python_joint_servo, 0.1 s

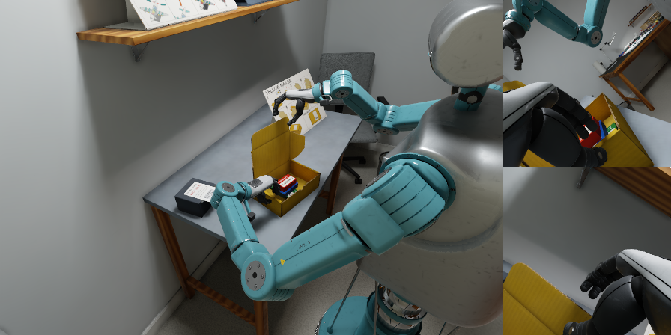R joints 60 22 -43 115 25 -80 51, 556 -37 304, 34 32 -88, 90 17 41, 46, tips 15 16 124, 21 77 125, 4 77 125. L joints 36 35 -32 85 107 -71 -76, 456 125 95, 0 -50 -86, 0 86 -50, 24, tips 15 -25 124, 21 -64 125, 4 -64 125. Torso joints 337. Base. Camera -21 625 734, 61 -53 -60, -68 -73 -5
right.servo_j([1.045, 0.376, -0.758, 2.011, 0.434, -1.397, 0.883])
right.gripper.move(0.046)
right.move_thumb(0.015, 0.016, 0.124)
right.move_index(0.021, 0.077, 0.125)
right.move_middle(0.004, 0.077, 0.125)
left.servo_j([0.620, 0.614, -0.559, 1.483, 1.876, -1.244, -1.325])
left.gripper.move(0.024)
left.move_thumb(0.015, -0.025, 0.124)
left.move_index(0.021, -0.064, 0.125)
left.move_middle(0.004, -0.064, 0.125)
torso.move(0.337)
base.move(0.000, 0.000, 0.000)

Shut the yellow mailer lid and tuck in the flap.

right.servo_j([1.068, 0.272, -0.810, 1.962, 0.247, -1.516, 1.013])
right.move_index(0.021, 0.078, 0.125)
left.servo_j([0.620, 0.614, -0.558, 1.485, 1.876, -1.243, -1.324])
left.gripper.move(0.016)
left.move_thumb(0.015, -0.029, 0.124)
left.move_index(0.021, -0.059, 0.125)
left.move_middle(0.004, -0.059, 0.125)
